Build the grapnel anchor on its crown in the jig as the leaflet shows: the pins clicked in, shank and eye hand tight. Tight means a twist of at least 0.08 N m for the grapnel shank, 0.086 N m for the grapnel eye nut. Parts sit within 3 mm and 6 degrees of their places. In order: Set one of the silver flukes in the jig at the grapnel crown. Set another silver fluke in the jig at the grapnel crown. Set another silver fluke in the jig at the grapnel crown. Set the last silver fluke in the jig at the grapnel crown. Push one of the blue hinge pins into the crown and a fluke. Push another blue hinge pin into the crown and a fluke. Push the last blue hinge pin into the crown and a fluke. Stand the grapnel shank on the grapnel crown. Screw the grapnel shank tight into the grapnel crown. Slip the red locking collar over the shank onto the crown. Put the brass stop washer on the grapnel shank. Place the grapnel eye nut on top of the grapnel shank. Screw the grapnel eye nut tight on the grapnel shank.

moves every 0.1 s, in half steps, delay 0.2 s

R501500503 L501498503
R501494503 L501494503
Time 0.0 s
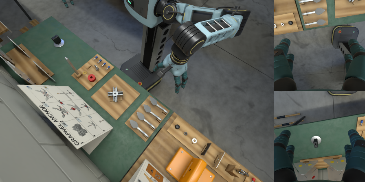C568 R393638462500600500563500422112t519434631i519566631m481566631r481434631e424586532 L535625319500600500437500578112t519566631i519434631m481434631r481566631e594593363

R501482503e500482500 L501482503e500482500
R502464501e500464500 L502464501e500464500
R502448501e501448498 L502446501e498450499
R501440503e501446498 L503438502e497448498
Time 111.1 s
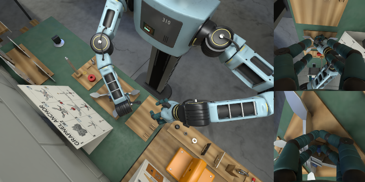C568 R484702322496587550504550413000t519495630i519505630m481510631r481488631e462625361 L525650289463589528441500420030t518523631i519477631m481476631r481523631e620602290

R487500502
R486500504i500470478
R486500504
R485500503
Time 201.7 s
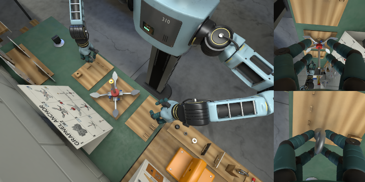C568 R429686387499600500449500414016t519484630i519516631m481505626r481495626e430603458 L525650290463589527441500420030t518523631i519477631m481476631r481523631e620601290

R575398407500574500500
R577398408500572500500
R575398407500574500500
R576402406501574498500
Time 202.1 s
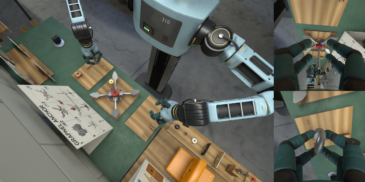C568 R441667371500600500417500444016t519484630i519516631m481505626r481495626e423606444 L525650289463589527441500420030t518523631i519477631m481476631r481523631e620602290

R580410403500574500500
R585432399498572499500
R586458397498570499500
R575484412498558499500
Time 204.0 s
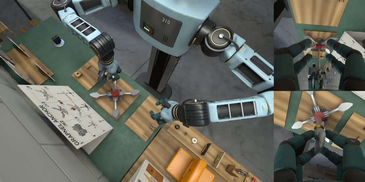C568 R470650335500600500404500528016t519484630i519516630m481505626r481495626e423607394 L525650289463589528441500420030t518523631i519477631m481476631r481523631e620601290

R501500503502500501500
R501502498509500501500
R502506497511500502500
R501506498
R502506501
R500504504
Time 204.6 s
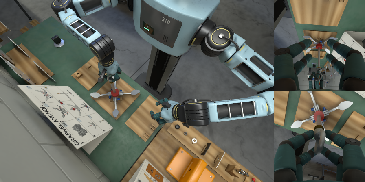C568 R470650334500600504404499528016t519484630i519516630m481505626r481495626e424607392 L525650289463589527441500420030t518523631i519477631m481476631r481523631e620601290

R500504504
R498504503
R501504503
R501504503
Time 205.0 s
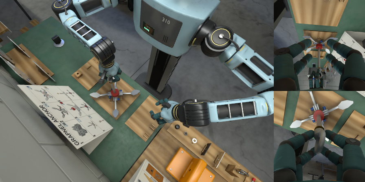C568 R470652334500600505404498528016t519484630i519516631m481505626r481495626e424607392 L525650289463589528441500420030t518523631i519477631m481476631r481523631e620601290

hold
R501504503
hold
R501498503
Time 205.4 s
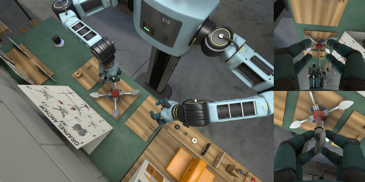C568 R470652334499600505404498528016t519484630i519516630m481505626r481495626e424608392 L525650289463589528441500420030t518523631i519477631m481476631r481523631e620601290

hold
hold
hold
hold
hold
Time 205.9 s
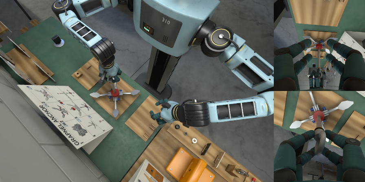C568 R470652334499600505404498528015t519485630i519516630m481505626r481495626e424608392 L525650289463589528441500420030t518523631i519477631m481476631r481523631e620601290

R502498504500524500500
R506498501500552500500
R510498499500588500500
R512498495498614499500
R510498492498630499500
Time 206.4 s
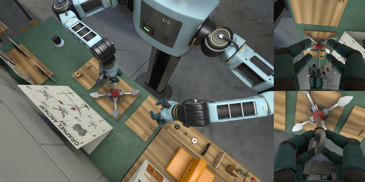C568 R471652334501600506411498546015t519485630i519516630m481505626r481495626e425608391 L525650289463589528441500420030t518523631i519477631m481476631r481523631e620601290

R508498491498636499500
R504498489500638500500
R503498488500636500500
R500498488500636500500
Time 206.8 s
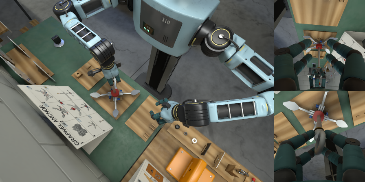C568 R472652332505600503470499596015t519485630i519516630m481505626r481495626e425609391 L525650289463589528441500420030t518523631i519477631m481476631r481523631e620601290

R497498489500636500500
R492498490500636500500
R491500492500636500500
R489500496500636500500
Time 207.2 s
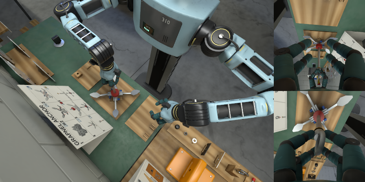C568 R472652329505600499552498585015t519485630i519516630m481505626r481495626e425610391 L525650289463589528441500420030t518523631i519477631m481476631r481523631e620601290

R488498497500632500500
R488498500500614500500
R490498501500588500500
R495498501500552500500
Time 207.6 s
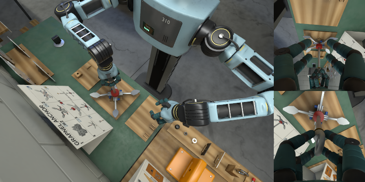C568 R470652328503600495598498519014t519485630i519515630m481505626r481495626e425612392 L525650289463589528441500420030t518523631i519477631m481476631r481523631e620601290

hold
hold
hold
hold
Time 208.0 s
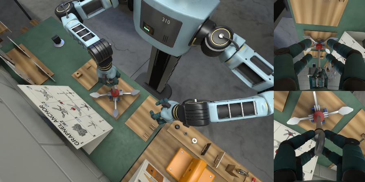C568 R469652328501600495599498488014t519485630i519515630m481505626r481495626e425612392 L525650289463589528441500420030t518523631i519477631m481476631r481523631e620601290

Rt500509497i500484493m500491496r500509496
Rt499500500i500499500m500501500r500501500
R499496502t500498500i500502500m500502500r500498500
R500494500t500496500i500504500m500504500r500496500
R500492496494494499500t500490500i500510500m500512502r500486502
R501488491487488495500t500482500i500517499m500521503r500478503
R500480493477484489500t500487500i500514500m500520503r500479503
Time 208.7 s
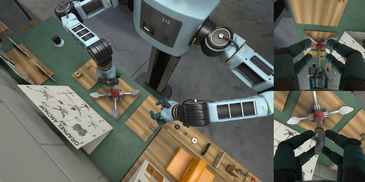C568 R469652327501600495599498489022t518481630i519519631m481509627r481492627e425612392 L525650289463589528441500420030t518523631i519477631m481476631r481523631e620601290

R498472496468486484500t500494500i500508500m500515502r500485502
R494468499461488479500r500492501
R490470497459490478500t500500501m500504501r500496501
R482480494461490479500
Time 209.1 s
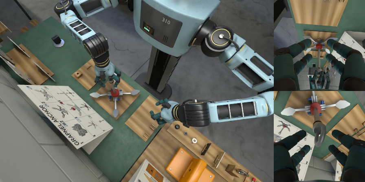C568 R469648325510598480599490498050t518467630i519533631m481529630r481470630e423613397 L525650289463589528441500420030t518523631i519477631m481476631r481523631e620601290

R476488490465492480500m500502500r500498500
R467494492472494484500m500501500r500499500
R464498495481496489500
R462500501490492494500
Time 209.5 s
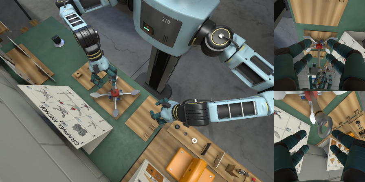C568 R466645323523589460597478508050t518467631i519533631m481532631r481467631e421615410 L525650289463589528441500420030t518523631i519477631m481476631r481523631e620601290

R461500507495488497500
R467500520498486499500
R476500532500486500500i500497500
R496500539500484500500i500496500
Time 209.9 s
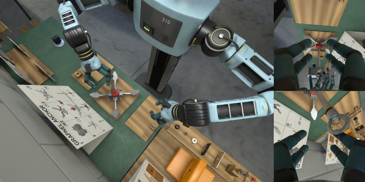C568 R459644323529585455596474515053t518467631i519536631m481533631r481467631e420616417 L525650289463589528441500420030t518523631i519477631m481476631r481523631e620601290

R514502539500484500500i500496500
R533502526500484500500
R544500507500484500500
R544500484500484500500i500503500
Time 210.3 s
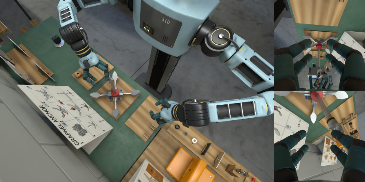C568 R459645329533584458594475523048t518467631i519531631m481533631r481467631e420615423 L525650289463589528441500420030t518523631i519477631m481476631r481523631e620601290

R535500467500484500500
R517500459500484500500i500505500
R498498457500484500500i500504500
R477498468500486500500i500503500
